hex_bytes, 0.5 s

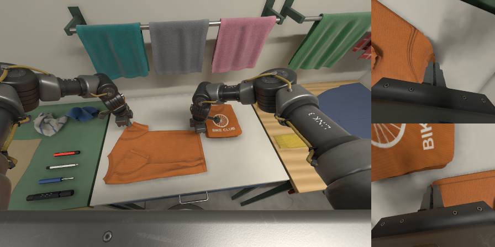R 65 676 434, -1 99 10, 13 10 -99, 4. L -311 651 461, -1 99 11, -13 -11 99, 3. Base. Head 0 54. Camera 1558, 0 81 58, 100 0 0

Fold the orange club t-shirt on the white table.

80089D76F98C7FB803FBB7FB5DC6286718077FDFE2800800800800800
